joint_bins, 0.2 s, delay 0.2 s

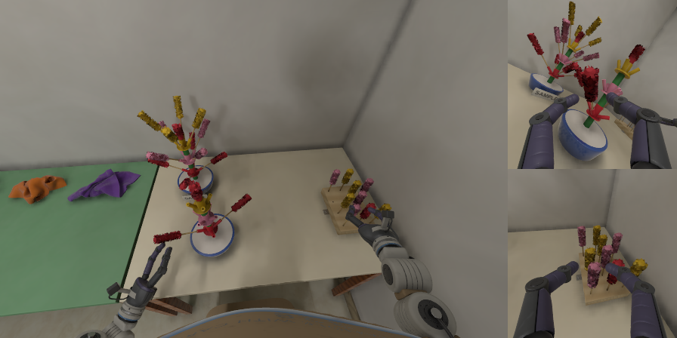R joints -31 4 7 118 6 -23 97, 365 -386 209, 88 -22 -42, -23 -97 2, 41, tips 0 -29 146, 0 28 147. L joints -8 17 -12 44 -32 74 114, 322 245 153, 85 -45 26, -51 -62 60, 41, tips 0 29 146, 0 -28 146. Torso joints 637. Base. Head -6 49. Camera 90 -8 764, 66 -7 -75, -10 -99 0

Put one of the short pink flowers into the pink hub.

129 128 128 127 128 128 128 84 128 128 128 128 128 128 128 128 128 128 128 128 128 83 128 128 128 128 128 128 128 128 128 128 128 128
